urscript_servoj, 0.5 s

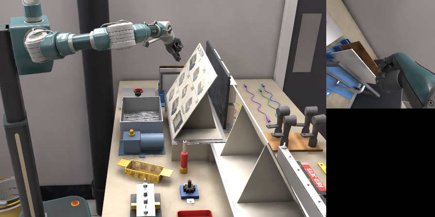R joints 104 32 -108 80 96 -36 -34, 693 -44 228, 48 -15 -86, 29 96 0, 5, tips 16 41 121, 23 65 124, 6 56 123, -10 40 65, -21 39 58. Torso joints 786. Base. Camera 34 -1658 810, 30 84 -44, 94 -34 1
servoj([1.8071, 0.5578, -1.8882, 1.3967, 1.6770, -0.6236, -0.5915])
rq_move(241)
set_thumb([0.016, 0.041, 0.121])
set_index([0.023, 0.065, 0.124])
set_middle([0.006, 0.056, 0.123])
set_ring([-0.010, 0.040, 0.065])
set_little([-0.021, 0.039, 0.058])
set_torso([0.786])
set_base([0.000, 0.000, 0.0000])

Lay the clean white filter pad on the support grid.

servoj([1.7351, 0.4508, -1.8702, 1.2068, 1.7477, -0.6065, -0.7129])
rq_move(212)
set_thumb([0.015, 0.031, 0.125])
set_index([0.024, 0.062, 0.126])
set_middle([0.006, 0.063, 0.126])
set_little([-0.021, 0.039, 0.059])
set_base([0.000, 0.000, -0.0001])
